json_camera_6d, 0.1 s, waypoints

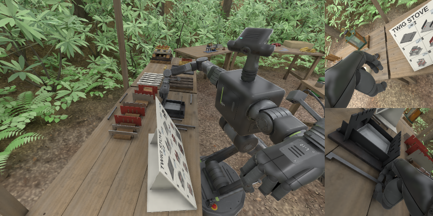R 27 -62 1245, -5 87 49, -18 48 -86, 0, tips 17 36 105, 19 55 107, 7 44 67, -10 40 59, -21 40 53. L 216 168 336, -3 82 57, 98 -7 16, 30, tips 15 -24 124, 24 -70 125, 6 -70 125, -10 -40 66, -22 -39 60. Base. Camera 644, 4 -83 -56
{"right": {"position": [0.027, -0.062, 1.245], "rotation": [0.982, 0.132, -0.137, -0.184, 0.477, -0.860], "gripper": 0.000, "thumb": [0.017, 0.036, 0.105], "index": [0.019, 0.055, 0.107], "middle": [0.007, 0.044, 0.067], "ring": [-0.010, 0.040, 0.059], "little": [-0.021, 0.040, 0.053]}, "left": {"position": [0.216, 0.168, 0.336], "rotation": [-0.175, -0.562, 0.808, 0.984, -0.071, 0.164], "gripper": 0.030, "thumb": [0.015, -0.024, 0.124], "index": [0.024, -0.070, 0.125], "middle": [0.006, -0.070, 0.125], "ring": [-0.010, -0.040, 0.066], "little": [-0.022, -0.039, 0.060]}, "base": [0.000, 0.000, 0.000]}

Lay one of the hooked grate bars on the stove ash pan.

{"right": {"position": [0.029, -0.068, 1.241], "rotation": [0.981, 0.133, -0.144, -0.192, 0.487, -0.852], "gripper": 0.001, "thumb": [0.018, 0.042, 0.103], "index": [0.020, 0.049, 0.104], "middle": [0.007, 0.044, 0.064], "ring": [-0.009, 0.041, 0.057], "little": [-0.021, 0.040, 0.052]}, "left": {"position": [0.216, 0.168, 0.336], "rotation": [-0.176, -0.560, 0.809, 0.984, -0.071, 0.164], "gripper": 0.030, "thumb": [0.015, -0.024, 0.124], "index": [0.024, -0.070, 0.125], "middle": [0.007, -0.069, 0.125], "ring": [-0.010, -0.040, 0.066], "little": [-0.021, -0.039, 0.060]}, "base": [0.000, 0.000, 0.000]}
